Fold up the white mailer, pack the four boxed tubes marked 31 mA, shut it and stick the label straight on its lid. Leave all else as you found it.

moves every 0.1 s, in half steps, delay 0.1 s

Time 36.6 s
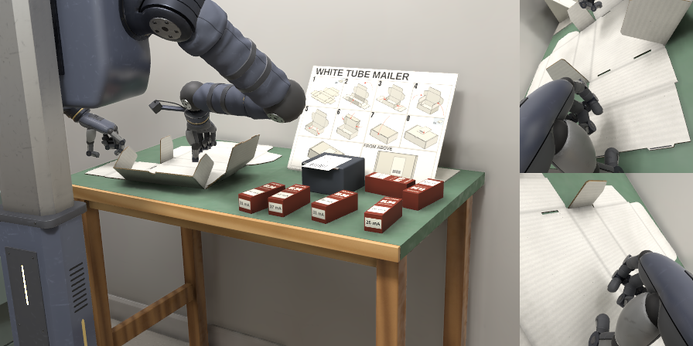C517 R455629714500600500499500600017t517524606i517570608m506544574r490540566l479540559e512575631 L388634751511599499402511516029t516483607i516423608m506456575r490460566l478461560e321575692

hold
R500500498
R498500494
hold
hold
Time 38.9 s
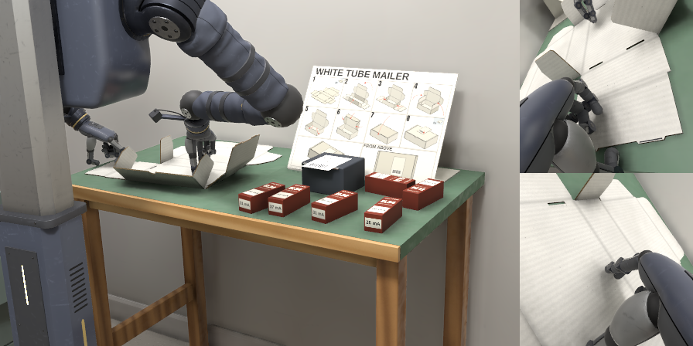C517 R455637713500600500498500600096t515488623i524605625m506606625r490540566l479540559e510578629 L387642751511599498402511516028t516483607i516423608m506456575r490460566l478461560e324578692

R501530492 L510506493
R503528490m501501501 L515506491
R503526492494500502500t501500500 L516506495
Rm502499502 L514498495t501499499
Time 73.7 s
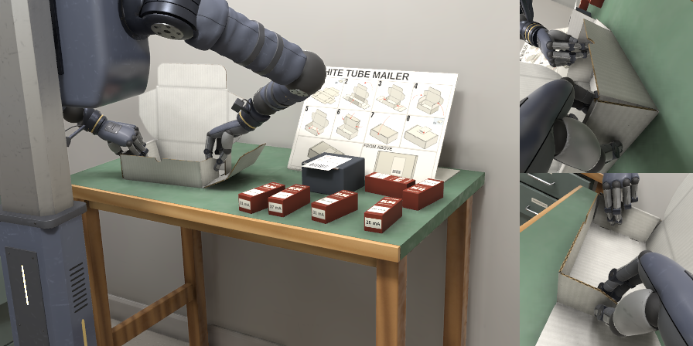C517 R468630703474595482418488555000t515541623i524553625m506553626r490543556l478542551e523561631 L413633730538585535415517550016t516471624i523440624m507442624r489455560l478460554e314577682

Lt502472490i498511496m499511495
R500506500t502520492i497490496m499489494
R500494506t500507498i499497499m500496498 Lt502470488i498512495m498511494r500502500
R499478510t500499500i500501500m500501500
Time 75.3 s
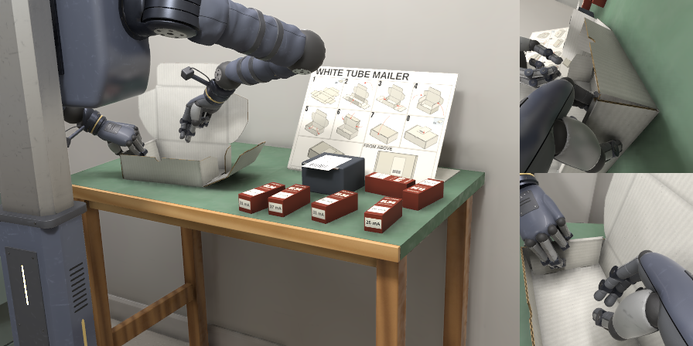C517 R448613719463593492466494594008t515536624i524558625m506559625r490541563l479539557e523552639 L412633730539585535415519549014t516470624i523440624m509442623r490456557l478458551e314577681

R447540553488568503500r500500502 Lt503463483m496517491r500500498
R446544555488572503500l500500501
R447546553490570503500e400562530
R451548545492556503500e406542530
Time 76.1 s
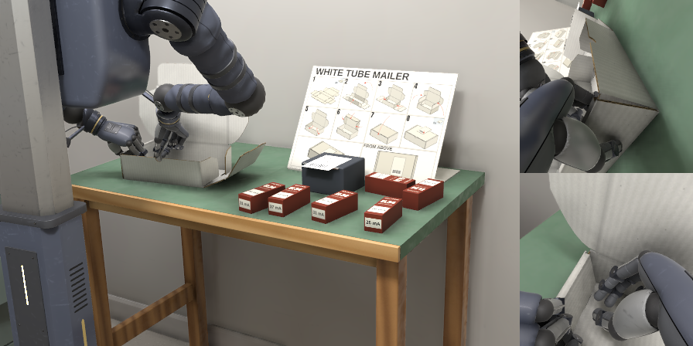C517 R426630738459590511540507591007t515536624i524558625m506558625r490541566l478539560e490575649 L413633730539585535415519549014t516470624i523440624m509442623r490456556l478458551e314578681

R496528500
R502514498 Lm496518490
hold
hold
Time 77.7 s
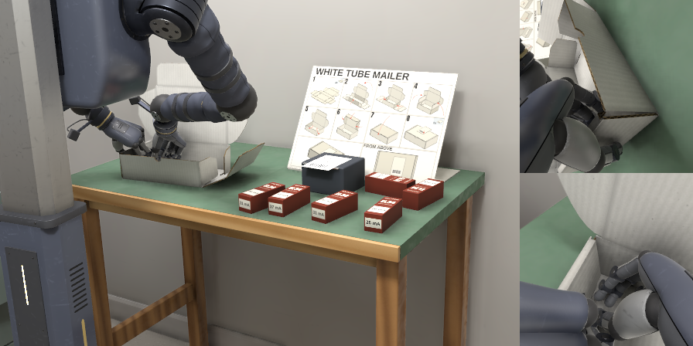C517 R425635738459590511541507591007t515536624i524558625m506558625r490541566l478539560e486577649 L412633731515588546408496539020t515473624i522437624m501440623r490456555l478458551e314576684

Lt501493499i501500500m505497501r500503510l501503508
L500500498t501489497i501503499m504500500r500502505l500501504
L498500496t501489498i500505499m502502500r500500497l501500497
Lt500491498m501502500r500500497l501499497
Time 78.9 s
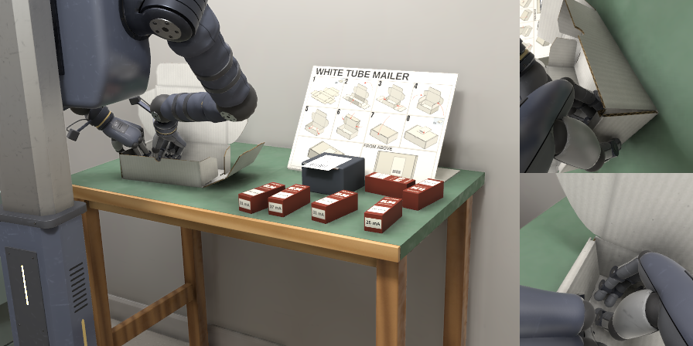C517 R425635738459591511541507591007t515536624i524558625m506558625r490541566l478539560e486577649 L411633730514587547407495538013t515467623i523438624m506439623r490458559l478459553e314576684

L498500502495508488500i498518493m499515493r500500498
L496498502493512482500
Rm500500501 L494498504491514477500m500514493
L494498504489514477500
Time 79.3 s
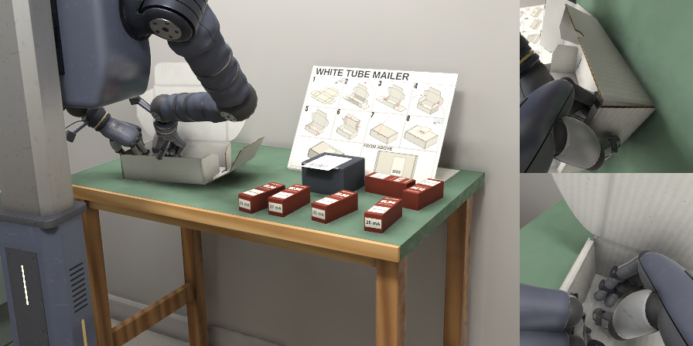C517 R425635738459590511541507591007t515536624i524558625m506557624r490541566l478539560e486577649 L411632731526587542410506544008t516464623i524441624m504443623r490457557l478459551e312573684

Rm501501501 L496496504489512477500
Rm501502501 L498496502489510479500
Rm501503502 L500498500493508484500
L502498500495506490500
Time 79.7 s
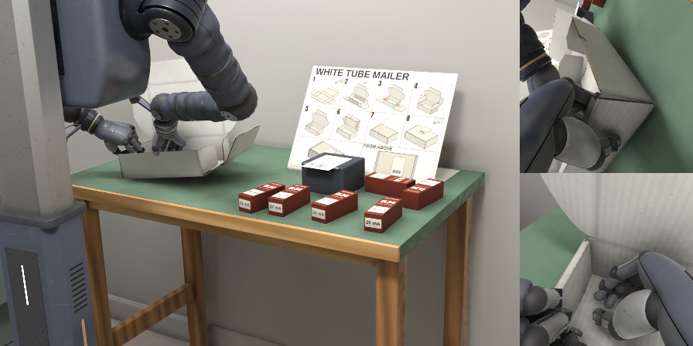C517 R425635739459590512541507591006t515536624i524558625m507556624r490541566l478539560e486577649 L410632731541585533416521550005t517463623i524443624m506444623r490456557l478458551e312575683

Rm500504503 L502498500496502494500
Rm500504503 L502498500
Rm500504502
Rm500505502
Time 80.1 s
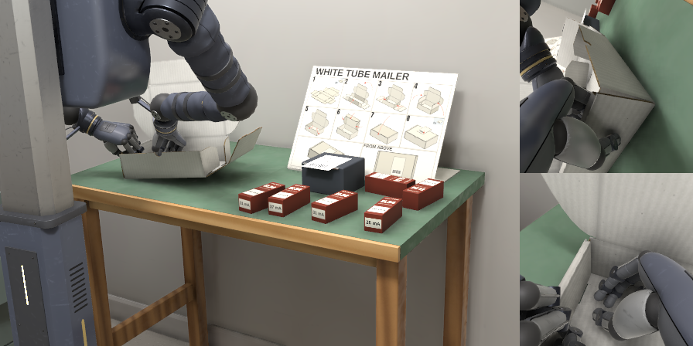C517 R425635739459590512541507591006t515536624i524558625m507557625r490541566l478539560e486577649 L410632731544584532418524551004t518463622i524444624m506445623r490456557l478458551e312576682

R500498502t500494500i500506500m500511502 L500500500500498502500t501470485m499510494r500501499
R499482508m499512502 L502502498503494508500
R510462505m499511502 L502506498505492512500
R527444492m500503500e542480499 L502508496507490516500e493482516
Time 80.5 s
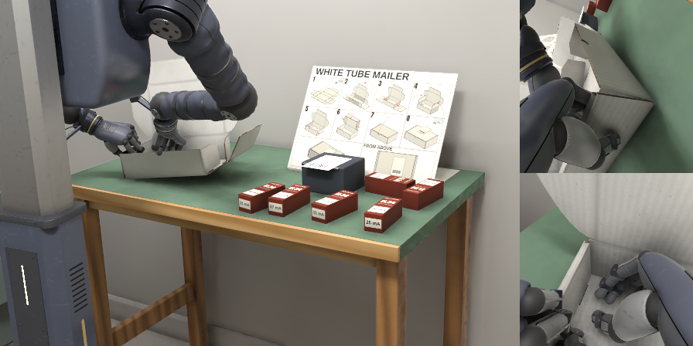C517 R425633739459591511541507591017t515532624i524562625m506565626r490541566l478539560e486576650 L411632731541585534416521550004t518462622i524443624m506444623r490456556l478459551e312575683

R544438477502498498500e563478488 L500512494507490518500
R552436465502494496500m501496499e572476478 L498518494507490518500t500469485i496520491m499516492
R555436457507480490500m500495499e582472469 L496522494507488520500
R555438451515462481500e592460464 L495528492507488520500
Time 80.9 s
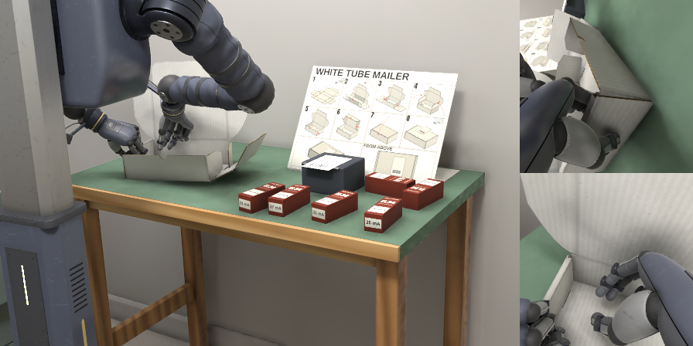C517 R433621735460591512539505592021t515530624i524564625m506567626r490541566l478539560e498572647 L411632731528587541411508544003t517461622i523443624m507443623r490456555l478459551e311572686

R557446448520448475500e597448456 L492534494505490518500m495515492
R560452446522444473500e595440450 L488536495503494512500t504466481i499516493m496514493
R564460444522444473500 L488540495
R568468444520444473500 L488542497498500506500
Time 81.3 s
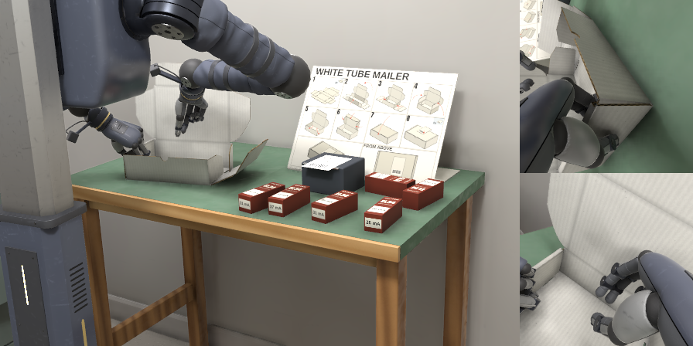C517 R447607721473595514501485599019t515530624i524564625m506564626r490541566l478539560e522558635 L412633730516586548407497538003t515462623i523444624m505444623r490457555l478459551e313574685

R567474448520444473500 L486544495
R565478452522442471500
R550484467517456479500
R525492488507478490500
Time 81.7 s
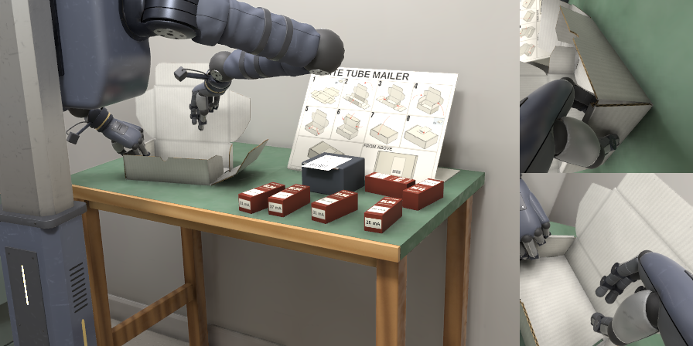C517 R461602710485597521462475589019t515530624i524564625m506564626r490541566l478539560e534547624 L412633730516586549407496537003t515462623i524444624m507444623r490457555l478459551e313574685

R504500502500494498500
hold
hold
R534504500e511476485 L486548493490496497500t502481493i498508497m499507497r500500501
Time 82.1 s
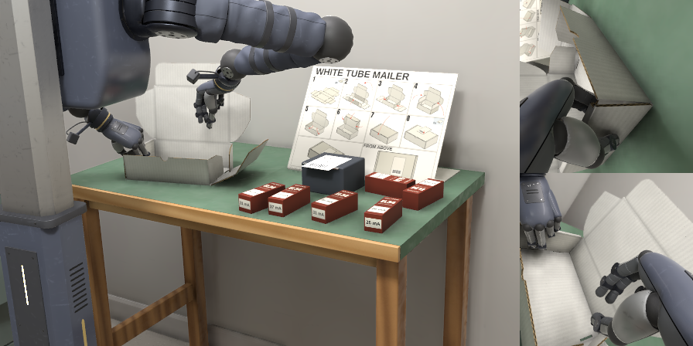C517 R464601708487596523453474584019t515530624i524564625m506564626r490541566l478539560e536542622 L412633730516586549407497537003t516462623i524444624m507444623r490457555l478459551e313574685

R569506492 L484552493489492489500t500501500i500501500m500501500
R591506488502504500500 L484556493489494489500t500501500i500498500m500498500
R597508486506506502500 L487558491490500495500t500502499i501496500m500497500
R601512486508508504500 L487558491t501501499i500495500m500496500r500500501
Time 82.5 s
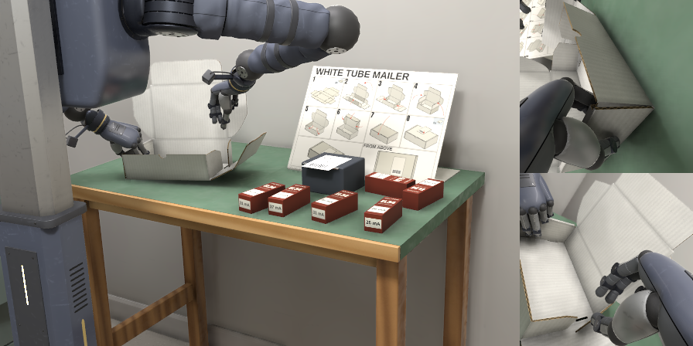C517 R476601706487596524454473585019t515530624i524564625m506564626r490541566l479539560e540536615 L412633730522585547406506533007t515466623i524444624m507444623r490457554l478459551e311574683

R601520484512512507500 L487552489492502503500t501507500i500491501m500491501r501501504l500500502
R593538482514514507500 L492534494t501509501i500491501m500491502r501501510l500500503
R581562479514514507500 L496512500t501509501i501489502m500492501r501502510l501501503
R561578482514512507500 L498508502t500507501i501487503m499496501r500502514l501502505
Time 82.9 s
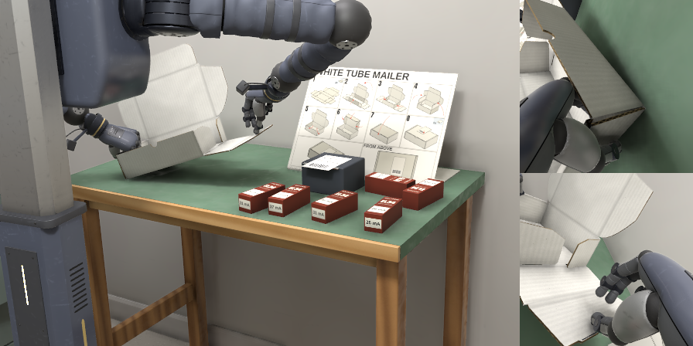C517 R497605702486593533462464585018t515530624i524564625m506564626r490541566l479539560e543534601 L411636730523587545406507534020t515472623i523441623m507435624r490457554l477459553e311573684

R541584487512512505500 Lt500503501i501485504r500501511l501501503
R512582495510510503500 Lt500499501i502484504m500499501r499500509l500500503
R492572503508508503500 L498510500t500497500i502485503r499501506l500500502
R490544507i500499501 Li502486502
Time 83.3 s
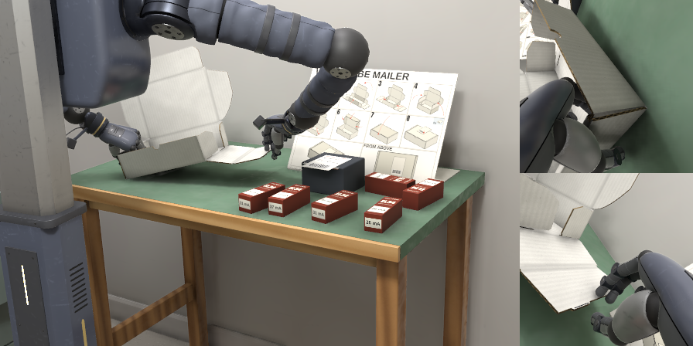C517 R506622699485589543471455584019t515530624i524564625m506563625r490541566l479539560e539548594 L411635730522587544406507534031t515478625i523435625m506431625r490458568l478460557e311573684

R494516506 Li502486502
R498502504 Lr501502501
Li503486502l501501501
Rm501502500 Lr501502500
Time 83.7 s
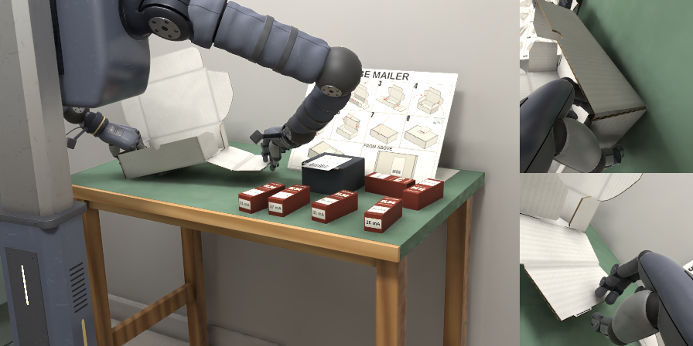C517 R504627700485588545473453584018t515530624i524563626m506562625r490541566l479539560e537555594 L411635730522587544406507534029t515476624i523433625m507431625r489458571l478460559e311573684

Li503486502r500503500
R498502504 Lr500503499
Rm500502501 Li503485502
Li503484502
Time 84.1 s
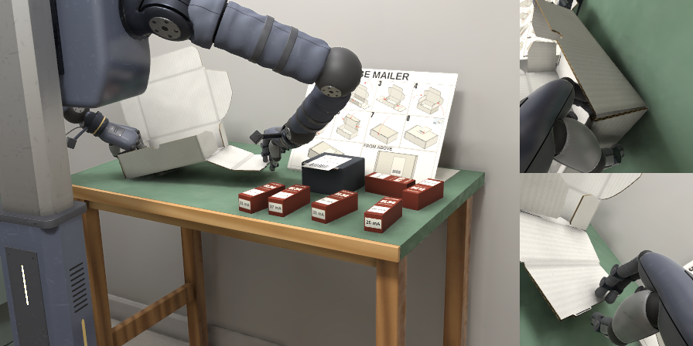C517 R504628700485588545473453584018t515530624i524563626m507563625r490541566l479539560e537555594 L411635730522587544406507534029t515476624i523433625m507431625r490460570l479461560e311573684

R500502502
Lr500501498
Li503483502
R504496500m500499500 Lr501501497
R514486495 Li503482502r501501497
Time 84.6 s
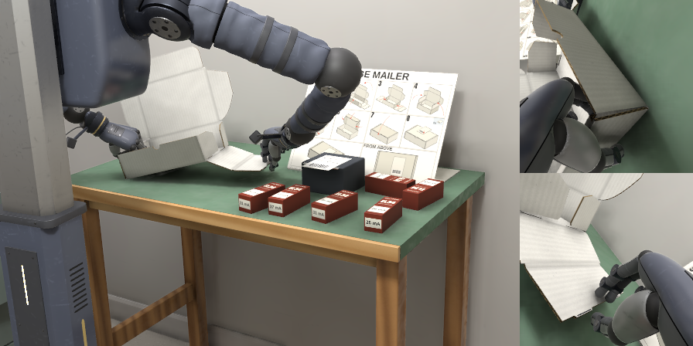C517 R504628700485588545473453584019t515530624i524563626m507565625r490541566l479539560e537555594 L411635730522587544406507534029t515476624i524433625m507431625r490459570l479461560e311573684

R525484492 Lr500501496
R529490490 Lr500501496
R523496491 Li503481501r500502496
R512500497 Lr500502496
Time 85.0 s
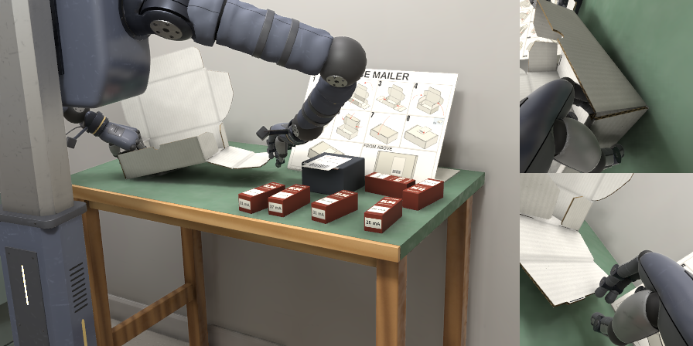C517 R509625697485588545473453584018t515530624i524563626m507564625r490541566l479539560e539550593 L411635730522587544406507534030t515476624i524432625m507431625r490459568l479461560e311573684

Lr500502496
Li503481502r500502496
hold
R496512502 L498516498500500502500i503480502
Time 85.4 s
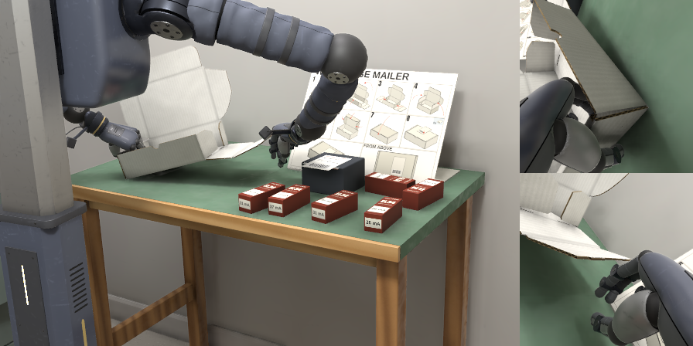C517 R510625697485588545473453584018t515530624i524563626m507564625r490541566l479539560e539548593 L411635730522587544406507534030t515476624i524432625m507431625r490460566l479461560e311573684

R488532503500502500500 L498518498502498504500
R478542507 L498520498502498506500
R465536512 L498520498501500508500
R459518513 L500522496503500514500r501502497
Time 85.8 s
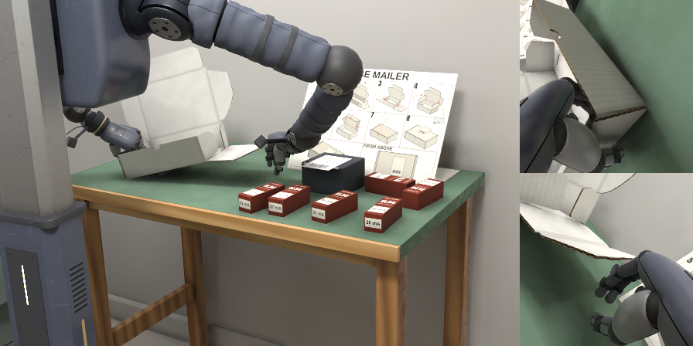C517 R506631698485588545474453584018t515530624i524563626m507564625r490541566l479539560e537554594 L411635730520587545406504534030t515476624i523432625m507431625r490460566l479461560e311573684

R459502513i500500499 L502524496507498518500i503479502
R461488512 L500526496507498522500
R467480512500496498500 L500528496506500524500i504478503
R471476512500494500500i500501500 L500530496506500524500i504477503
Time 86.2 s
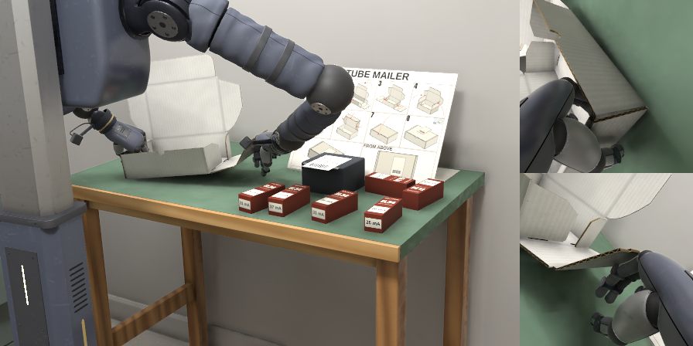C517 R497630700485588545472453584018t515530624i524563625m507564625r490541566l479539560e532563592 L412635729507586550407487534029t515476624i523433625m507431625r490460565l479461560e316577685

R473474512504492502500 L496534496505498518500r500501498
R477478509506494502500 L492534497503498512500r500501499
Li505474502
L490534501i506473501
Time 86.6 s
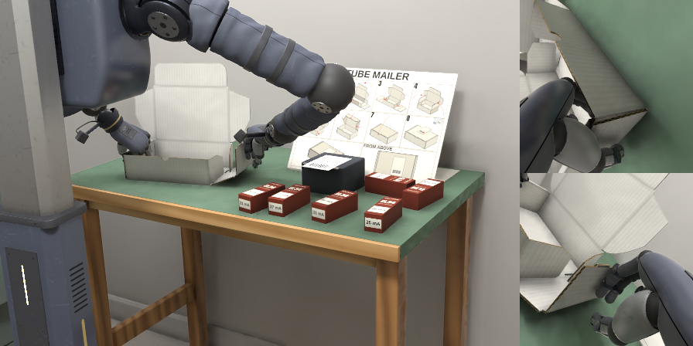C517 R493625701483587547470450581018t515530624i523562625m507564625r490541566l479539560e533562592 L413635729500584553408479533028t515476624i522434626m507431625r490461565l479461560e319579685

R500502506i501502501 Li507473501
Li507472501
R498502504506494502500t500495501i501508501m500505500 Li507472501r500499500
R498504502516488507500t500495500i501509500 Li508471501
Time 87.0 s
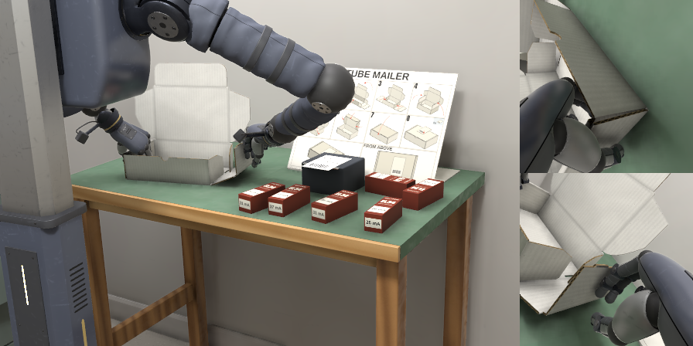C517 R493625701482586547470450581019t515530624i524563625m507564625r490541566l479539560e533562592 L413635729501584554408480533028t515476624i523434625m507431625r490461565l479461560e319579685

R498500502521482509500i501509500 Li508470500
R490490507521476511500i501508501 Lr500500501
R479480515517472511500 Li508470500
R467474520511470509500 Li508470501
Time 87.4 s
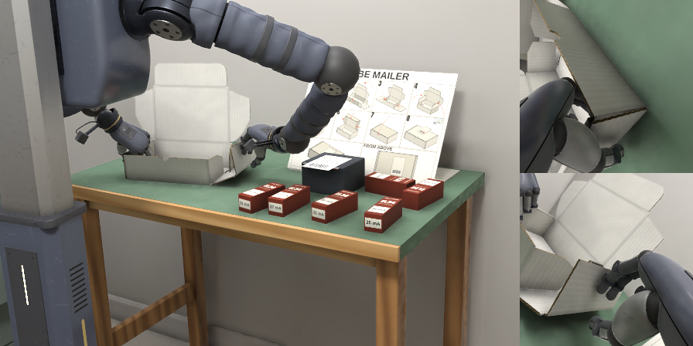C517 R490623702467576556462435565029t515525624i524569625m507568625r490541566l479539560e537554602 L413635729500584554408480533029t515476624i523433624m507431625r490460565l479461560e319579684

R458476523506470504500 Li508470501
R454482529502468502500i500504500
R454488529500468500500 Lr499501502
R452496527500468500500i500498499
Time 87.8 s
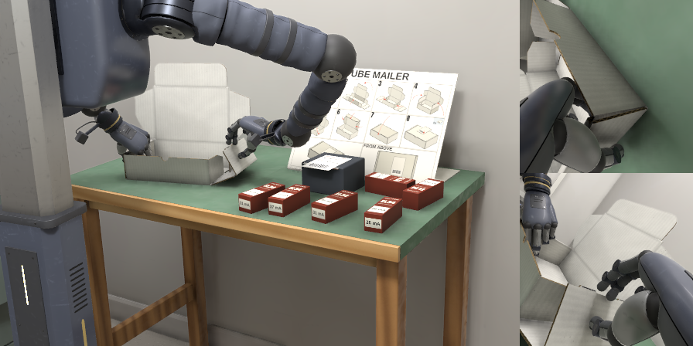C517 R481618706453573549449432553032t514524624i524573626m507568625r490541566l479539560e536549615 L413635729500584554408480532029t515476624i523432624m507431625r490460565l479461560e319579684

R454502525500468500500i500496500
R460508526498466500500t501503500i500496500
R469514522494468496500i500497500
R475522516491470487500 Li508471501
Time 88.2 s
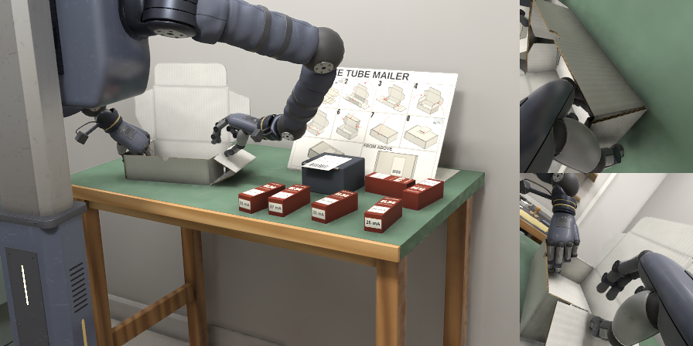C517 R473618709444574538439432541027t515527624i524569625m507568625r490541566l479539560e532548626 L413635729500584554408479532029t515476624i523432624m507431625r489460566l479461560e319579684

R479530511489472479500t500497501 Lr501501501
R481528511486478473500t500497501
R487524509484486469500t500497501
R489524509484494467500
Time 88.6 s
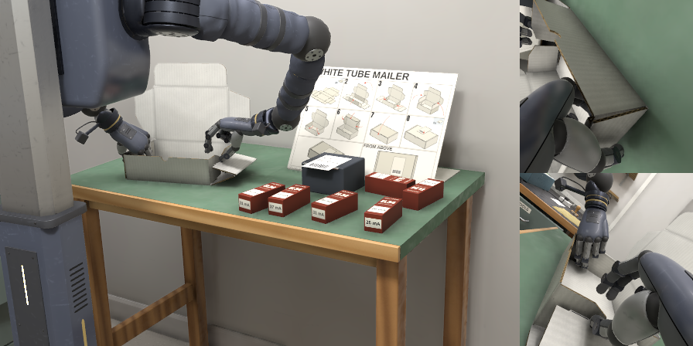C517 R469623710452585521422447534027t515526624i524568625m507568625r490541566l479539560e527543639 L413635729500584554408480533029t515476624i524432624m507431625r490460566l479461560e319579684

R492522507488498469500e488470527
R496514506493500482500e495486512 Li508472501r500501500
hold
R502502504
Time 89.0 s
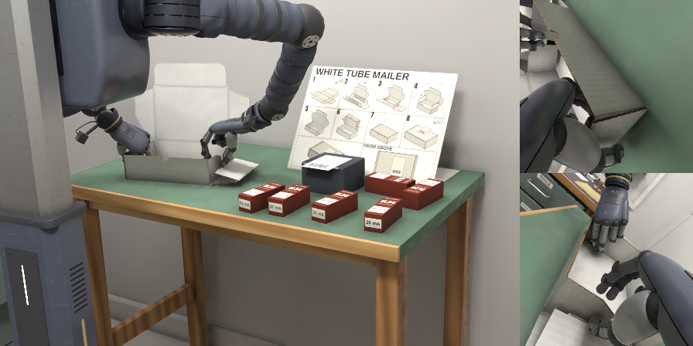C517 R468627710467593514414464536029t515524625i524568625m507568625r490541566l479539560e524537645 L413635729500584554408480533029t515476624i524432624m507431625r490460566l479461560e319579685

Lr499500500
Li507472502r499500500
Lr500500499
R502504506t500501499
Li507472501
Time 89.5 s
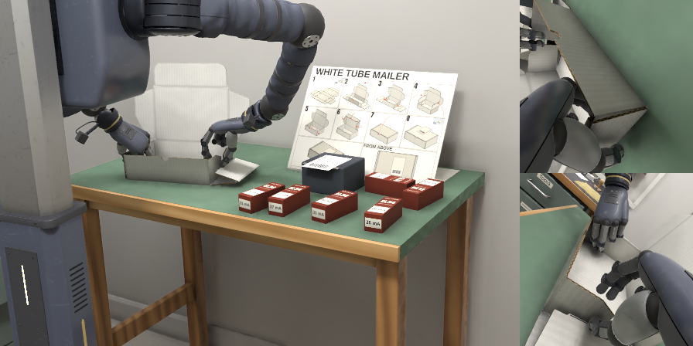C517 R468627710467593514414464536029t515524625i524568625m507568625r490541566l479539560e524537645 L413635729501584554408480533029t515476624i524433625m507431625r490460566l479461560e319579685

hold
Rt500501500 L492534497497500508500i507471501
hold
Rt500499500i500499500m500498500
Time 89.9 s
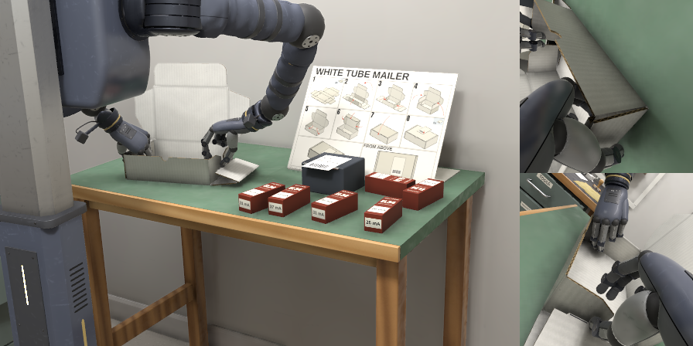C517 R468627710467593514414464536029t515525624i524568625m507568625r490541566l479539560e524537645 L413635729500584554408479533029t515476624i524433625m507431625r490460566l479461560e319579685

R502488504i500496500m500495500 L494524500
R504466504i500496500 L498510500i507470501
R508448503498518504500t500507499i499498500m500498499 L500486500i507471500
R514442501497542508500t500511498i499498499m500498498r500500499l500500498 L498458498
